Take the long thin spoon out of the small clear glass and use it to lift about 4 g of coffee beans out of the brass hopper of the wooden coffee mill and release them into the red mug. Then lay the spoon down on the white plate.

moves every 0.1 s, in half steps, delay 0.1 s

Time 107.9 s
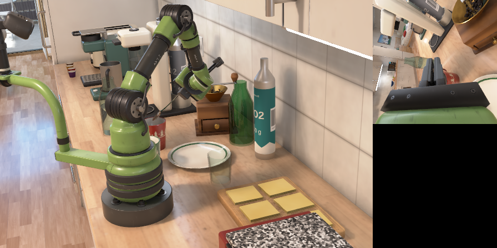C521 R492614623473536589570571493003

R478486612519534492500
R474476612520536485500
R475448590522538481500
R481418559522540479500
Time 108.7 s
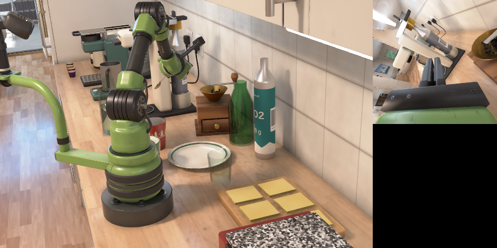C521 R488596645513516598574565480003

R502338466522544481500
R503342463520544481500
R512362464516546486500
R524392465509548491500
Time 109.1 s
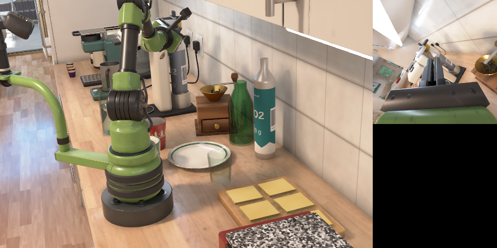C521 R488571640536502593575559470003

R542448468496550502500
R561502470483552512500
R579554474471556524500
R592588474464558533500
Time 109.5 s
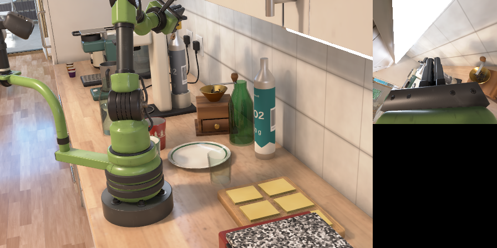C521 R493559635559500581565558452003

R596608476461558539500
R596616476461558539500
R588612477463554539500
R578600478466548534500
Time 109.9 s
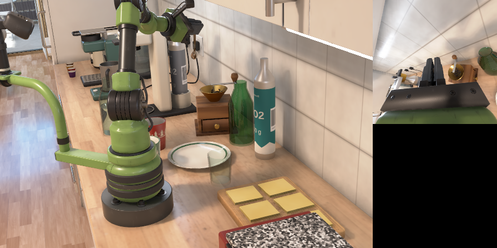C521 R506571632577523560540556428003

R560578480473538528500
R541556487482526518500
R523532491489516511500
R512516497
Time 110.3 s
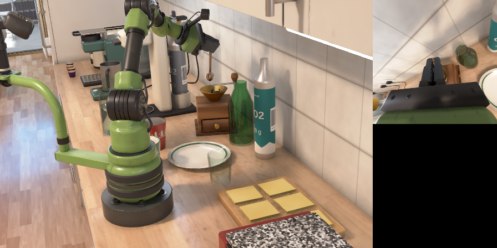C521 R518587628582547532509546412003

hold
R502502500
hold
hold
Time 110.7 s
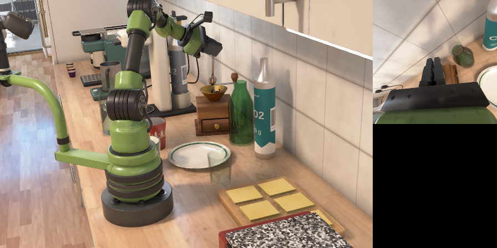C521 R520589628582549528504544410003

R500512502
R499524504
R499540506
R499548510500498498500
R504548514500494496500
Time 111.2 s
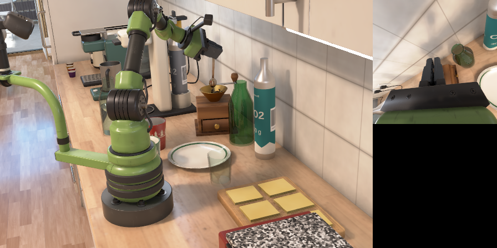C521 R520592628582549528504544410003

R506542517501488494500
R508534519501486492500
R508530519501486494500
R506528517501490496500
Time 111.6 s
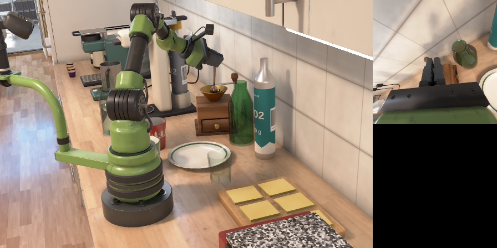C521 R521599630582547532510544411003

R504526514502494500500
R503524510504500503500
R501522506505504507500
R498520502505512511500
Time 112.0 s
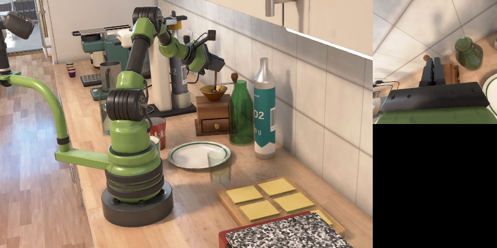C521 R521603633582546536514545412003

R496516499504522514500
R493512495504528518500
R489514493504530520500
R487516492506532519500
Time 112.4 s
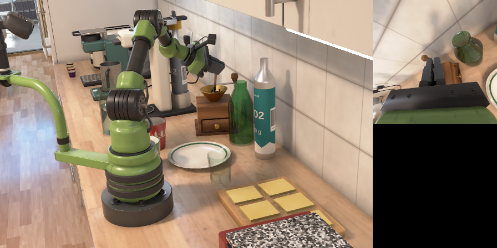C521 R521605633582550530503548412003

R487516490508530519500
R486520486514528518500
R488522481522524517500
R487526479526520515500
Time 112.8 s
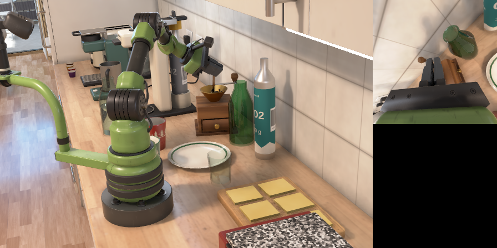C521 R520607631581556519484552416003

R487528477530520514500
R487528477532520512500
R485528480532520512500
R486526484530518510500
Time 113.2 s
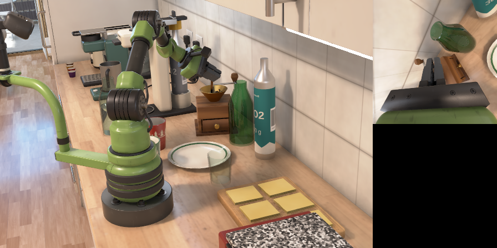C521 R518610628579559519471562427003

R488522485527516509500
R491516489
R495510493
R498506496502504502500
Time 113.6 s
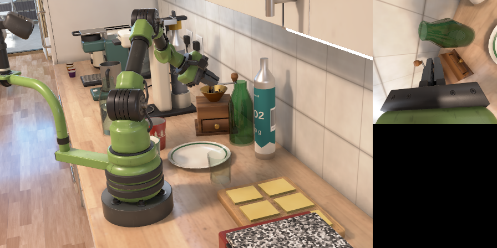C521 R516614625577560521462571440003

hold
hold
hold
hold
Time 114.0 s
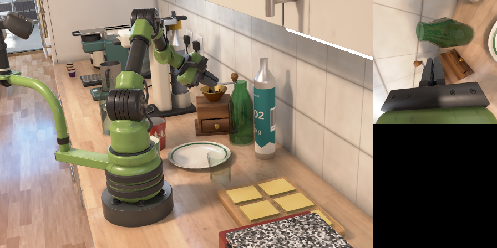C521 R515614625577560521460571442003

hold
R498502498500500496500
R496502499501500492500
R492504497502500488500
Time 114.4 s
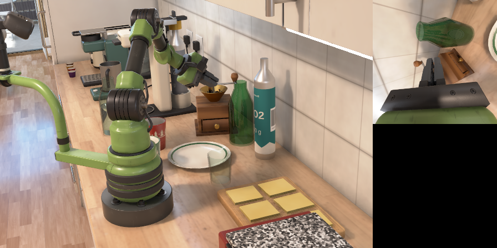C521 R515614625577560522460572442003

R490504497504502485500
R490506497504502485500
R490506497506502485500
R490506497506502485500
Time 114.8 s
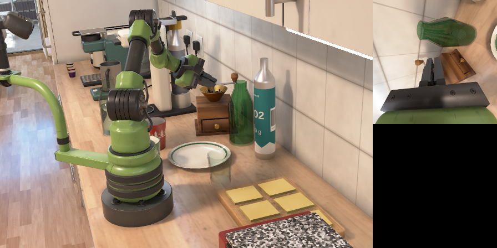C521 R514615625581555523465575444003

R490506497506502485500
R490506497506502483500
R490506497506502483500
R490506499506502483500
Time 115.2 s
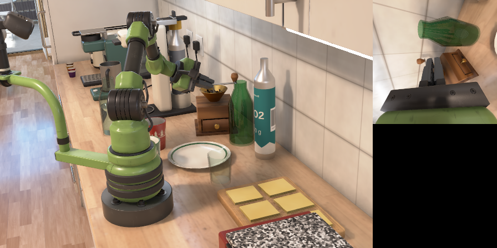C521 R512615625585546525472581448003

R490506499506500485500
R490506499506500485500
R490506499506498485500
R492506499504498483500
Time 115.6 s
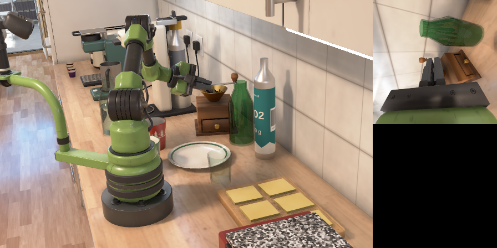C521 R510616625589537526479585452003

R494504501504496483500
R496504500502496486500
R496502500502494486500
R496502499502494486500
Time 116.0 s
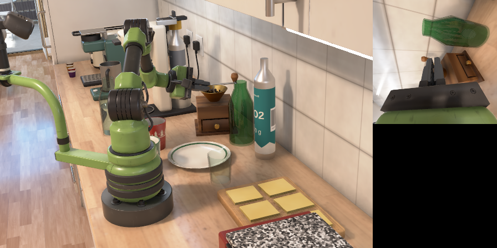C521 R510617625592528528487588455003

R496502499502494484500
R498502498502494484500
R498502498502494484500
R498502500502494484500
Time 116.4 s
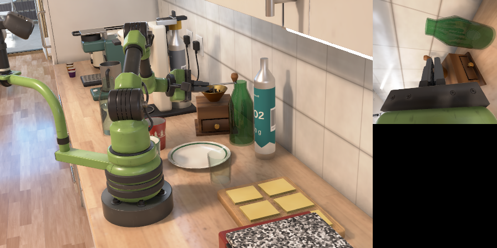C521 R509617625593519531496590456003

R498502500502494484500
R498502500502494486500
R500502500504494487500
R502506500507496491500
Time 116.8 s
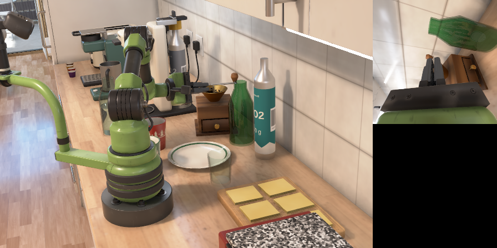C521 R509617624593510534506590458003

R504510498511496495500
R506512497514496500500
R508514499516496502500
R508514499515496504500
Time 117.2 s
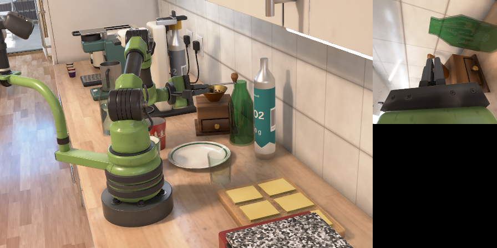C521 R509618624593505537510592462003

R508514501515496504500
R508512501515496504500
R506512501512496502500
hold
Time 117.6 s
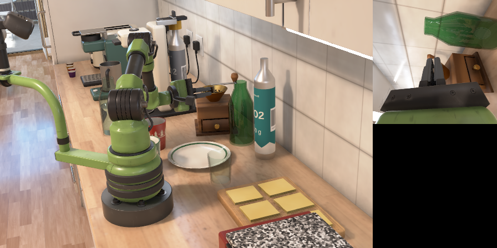C521 R510620624592504539509595471003

R502504500504498501500
hold
hold
R500502500500500500500
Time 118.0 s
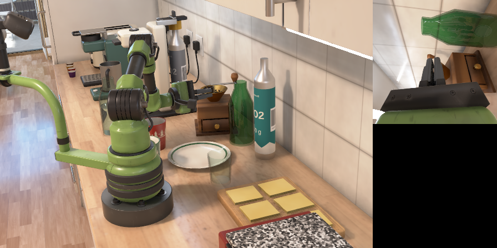C521 R511621624591503541509596474003

hold
hold
hold
hold
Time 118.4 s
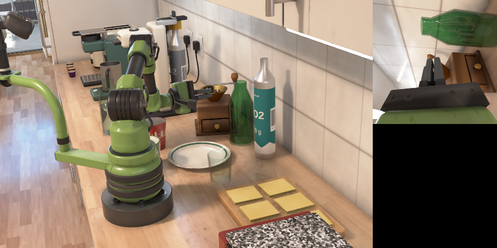C521 R511621624591503541509596475003

hold
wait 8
R498498498
R494494499496502500500
R488488500494504503500
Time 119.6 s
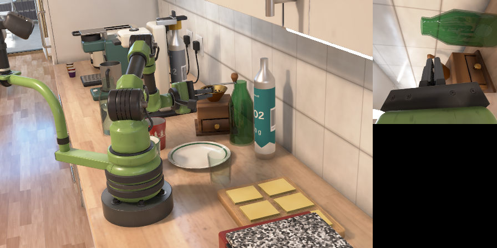C521 R511621624591503541509596475003

R482484500493506505500
R478480499493508505500
R477478495492508503500
R481478490494510503500
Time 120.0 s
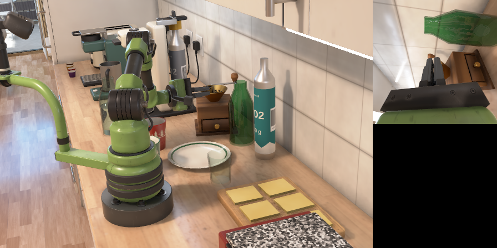C521 R509619624592506538506596471003

R486478488494508501500
R491476489498508500500
R495474491
R495474495504502500500
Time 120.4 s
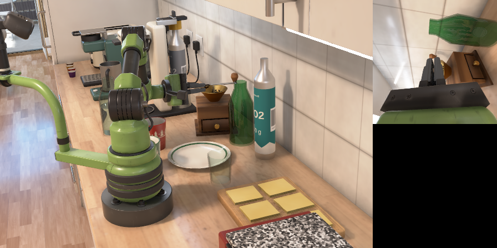C521 R506616623594508534504595468003

R498474496
R500478498504500498500
R500482498504500498500
hold
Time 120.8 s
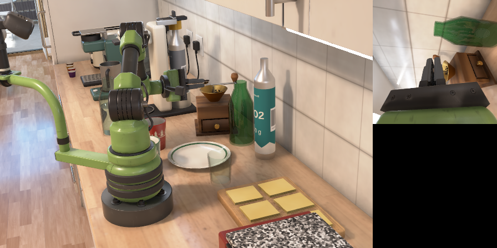C521 R506612622594507533503595469003

hold
hold
hold
R500500502500498500500
R500500502500496500500
